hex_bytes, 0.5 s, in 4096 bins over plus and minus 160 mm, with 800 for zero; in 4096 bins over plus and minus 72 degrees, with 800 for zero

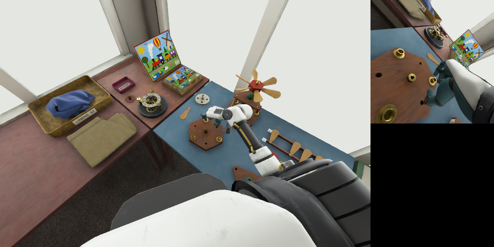R 138 678 458, -7 98 16, -85 -14 50, 24, tips 17 20 106, 16 74 107, 7 43 74, -10 40 66, -21 40 59. Base. Camera 732, 0 83 55, 100 0 0

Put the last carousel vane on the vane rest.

795D7790B8818727F0BF2800800800800800800800800800800800800800800800800800800
